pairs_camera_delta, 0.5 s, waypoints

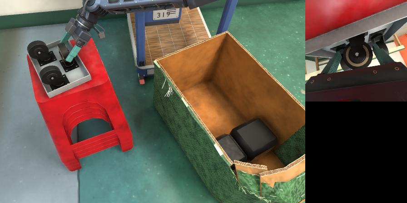R -342 -195 979, -62 74 27, 53 64 -56, 88. Camera 1389, 2 -54 -84

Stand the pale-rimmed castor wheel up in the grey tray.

position x=+23 y=-27 z=-12 rotation rx=+0.1 ry=+0.1 rz=+0.0
